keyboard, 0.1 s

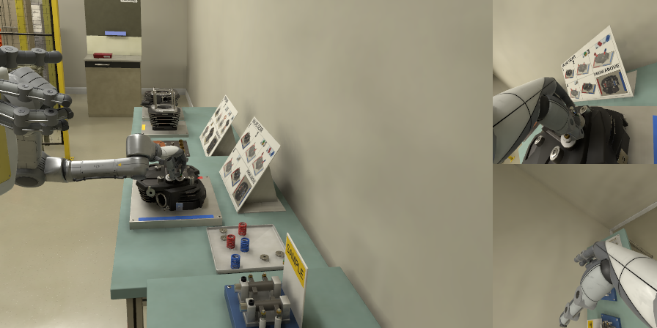R -239 117 607, 91 4 41, 36 40 -84, 104, tips 9 -10 133, 25 112 135, 7 113 135, -11 113 131. L -207 633 1587, 23 91 34, -51 41 -76, 0, tips 18 -39 121, 20 -60 120, 7 -47 76, -11 -44 67. Base. Camera 790, 2 35 94, 100 -5 0

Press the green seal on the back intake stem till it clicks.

L> f1 w1 thumb 0 -3 -1 index 1 3 -1
